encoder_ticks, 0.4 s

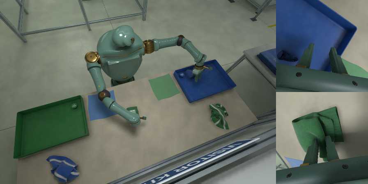R joints 89 3 -77 43 142 -135 9, 557 -61 37, -44 7 -89, 89 -12 -45, 18. L joints 135 94 -110 99 108 -95 53, 478 585 174, 40 13 -91, 33 -94 1, 36. Torso joints 231. Base. Camera 858 -163 1094, -42 19 -89, 34 94 4
3063,2087,1174,2537,3662,516,2151,18,3585,3115,792,3172,3281,973,2653,36,231,0,0,2048

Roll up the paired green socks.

3066,2094,1174,2556,3651,524,2155,18,3585,3115,792,3172,3281,973,2653,36,231,0,0,2048
